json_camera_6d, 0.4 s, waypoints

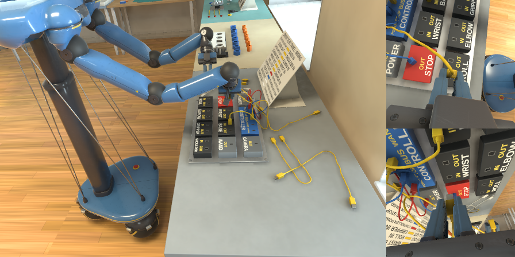R 167 -151 1255, 12 30 95, -99 2 12, 15. L 78 -268 1419, 4 100 1, -99 4 11, 15. Base. Camera 807, -9 -80 -60
{"right": {"position": [0.167, -0.151, 1.255], "rotation": [-0.012, 0.955, -0.296, -0.993, 0.024, 0.116], "gripper": 0.015}, "left": {"position": [0.078, -0.268, 1.419], "rotation": [-0.111, 0.016, -0.994, -0.993, 0.043, 0.112], "gripper": 0.015}, "base": [0.000, 0.000, 0.000]}

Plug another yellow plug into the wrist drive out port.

{"right": {"position": [0.170, -0.121, 1.277], "rotation": [-0.008, 0.955, -0.297, -0.993, 0.026, 0.112], "gripper": 0.000}, "left": {"position": [0.081, -0.237, 1.441], "rotation": [-0.108, 0.022, -0.994, -0.993, 0.037, 0.108], "gripper": 0.000}, "base": [0.000, 0.000, 0.000]}
